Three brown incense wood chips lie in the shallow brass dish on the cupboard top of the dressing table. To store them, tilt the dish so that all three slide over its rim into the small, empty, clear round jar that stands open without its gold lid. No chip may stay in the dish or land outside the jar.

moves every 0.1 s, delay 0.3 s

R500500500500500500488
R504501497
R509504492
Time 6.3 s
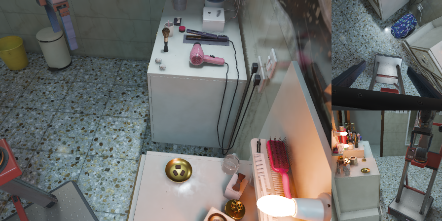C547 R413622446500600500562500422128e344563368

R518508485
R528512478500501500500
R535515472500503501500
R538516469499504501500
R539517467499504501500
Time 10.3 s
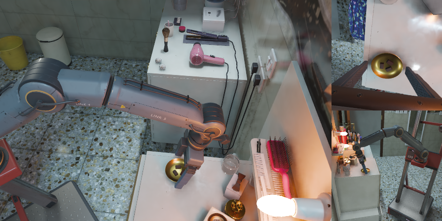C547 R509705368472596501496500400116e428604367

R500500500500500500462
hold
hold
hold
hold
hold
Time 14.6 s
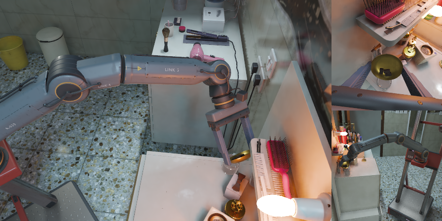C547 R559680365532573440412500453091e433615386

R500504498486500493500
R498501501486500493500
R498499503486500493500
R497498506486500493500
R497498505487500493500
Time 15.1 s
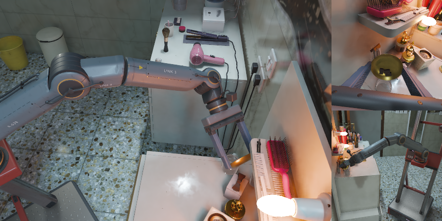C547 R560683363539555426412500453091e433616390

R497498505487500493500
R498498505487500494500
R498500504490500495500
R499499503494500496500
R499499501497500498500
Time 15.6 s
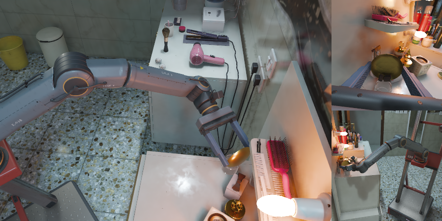C547 R558682366545529416412500453091e433619396

hold
hold
R495496500501499501500
R490493500503498502500
R487492500507495505500
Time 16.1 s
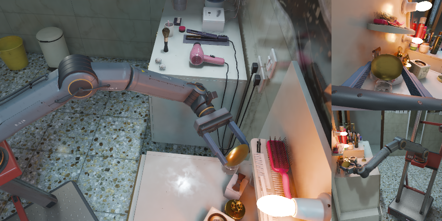C547 R558682367547517413412500453091e435623398

R485494499511493507500
R482494499513492508500
R481497501513491509500
R480498501513491510500
R480499500513491510500
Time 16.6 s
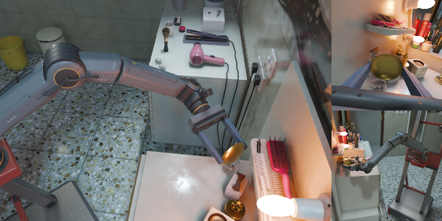C547 R553679367551528419416500446091e427609395

R480500500513490510500
R479501500512490511500
R478501500511491512500
R479502501511491512500
R480503501510491512500
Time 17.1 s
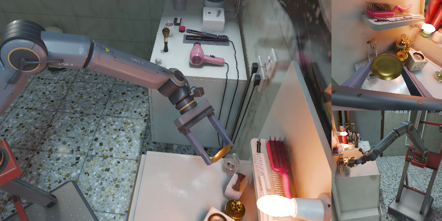C547 R542679367557555439427500432091e411589386

R480504501510491512500
R480504501510491513500
R480504500509490513500
R482506501508490514500
R483507501508490514500
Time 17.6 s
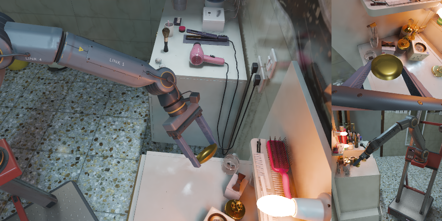C547 R530680368551577461440500420091e400579378

R484507501508490514500
R484507501507490514500
R486508501506490515500
R487509501506490515500
R488510500506491515500
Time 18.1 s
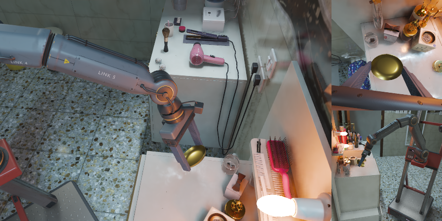C547 R521683368535592483456500410091e398577372

R490510501505491515500
R491510501504490515500
R492511500504490515500
R493512500503491515500
R494513500502491515500
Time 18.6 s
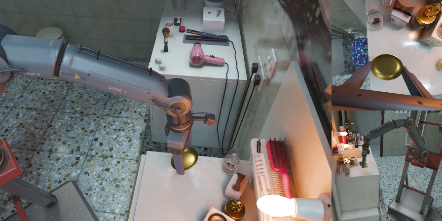C547 R514688368509600497473500404091e407583368

R495515500502490515500
R496518500501491514500
R497521500500495509500
R498521500500498504500
R499517499
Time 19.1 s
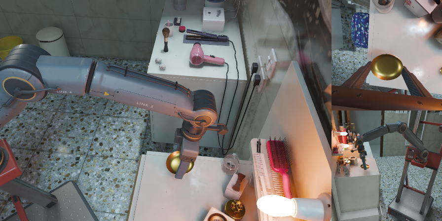C547 R510695368481598502491500400091e422596367

R500513500
R500507500
R500504500
R500501500
hold
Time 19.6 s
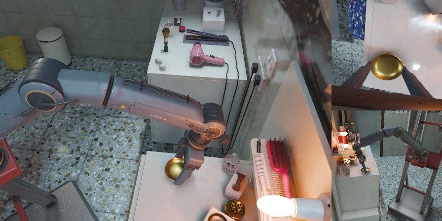C547 R509705368472596501496500400091e428604367

hold
R500500500500500500525
hold
hold
hold
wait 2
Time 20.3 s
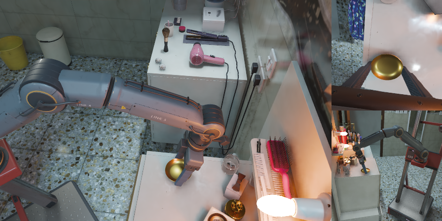C547 R509706368472596501496500400091e428604367

R500499500
R500494500
R499488500
R498477500
R497467500
R494460500
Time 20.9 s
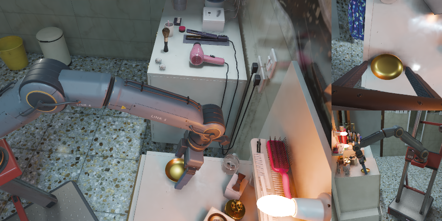C547 R509705368472596501496500400116e428604367

R491459500
R488461499
R487466499
R488476499
R492486500
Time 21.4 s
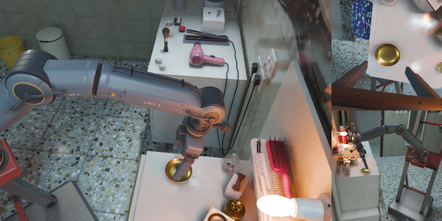C547 R506687368472596501496500400116e422597367

R496494500
hold
hold
hold
hold
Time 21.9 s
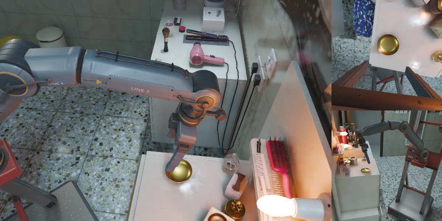C547 R502676368472596501496500400116e417591367

hold
hold
hold
hold
hold
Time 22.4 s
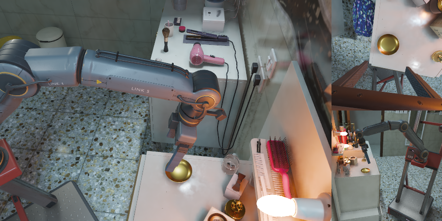C547 R502676368472596501496500400116e417591367

hold
hold
hold
hold
hold
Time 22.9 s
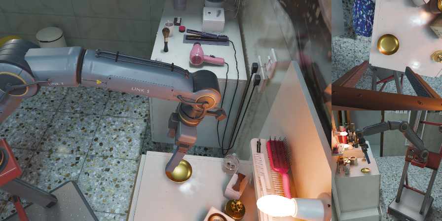C547 R502676368472596501496500400116e417591367

done
